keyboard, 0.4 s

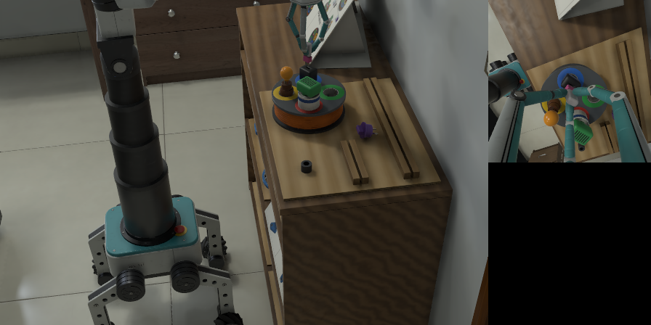R 117 1002 1654, 2 100 -1, 72 -2 -69, 10, tips 0 -11 198, 11 7 199, -9 6 199. Base. Camera 1174, -3 64 77, 100 5 0

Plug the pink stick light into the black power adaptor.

> d2 f8 e2 l2 index -1 0 -1 middle 1 1 -1
